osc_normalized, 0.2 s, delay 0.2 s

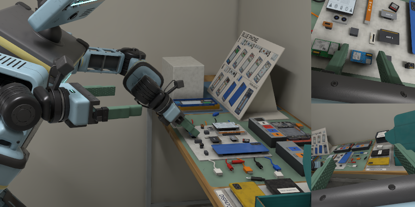R 373 -396 297, 85 53 -7, 52 -85 -8, 110. L 545 204 31, 73 16 -66, 21 -98 0, 53. Base. Camera 471 -1390 585, -3 96 -28, 100 3 1

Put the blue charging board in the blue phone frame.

[0.000, 0.000, 0.000, 0.000, 0.000, 0.000, -1.00, 0.000, 0.000, 0.000, 0.000, 0.000, 0.000, 0.13, 0.000, 0.000, 0.000]
